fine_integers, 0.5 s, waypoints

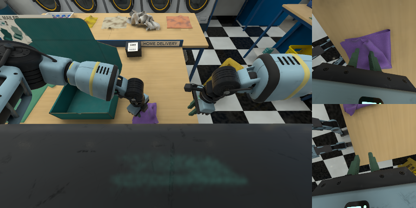R 354 -169 112, 0 22 -98, 100 -3 0, 27. L 381 85 27, 0 1 -100, 84 -55 -1, 29. Base. Head 0 60. Camera 130 0 561, 50 0 -87, 0 -100 0
35357,-16903,11200,-21327,-20768,-2325,2679,38136,8466,2713,-27577,-14863,-39,2883,0,0,0,-13,10486

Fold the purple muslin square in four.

35379,-16876,11202,-21327,-20769,-2327,2679,38054,8447,1493,-27597,-14837,-54,2883,-1,6,0,-14,10477
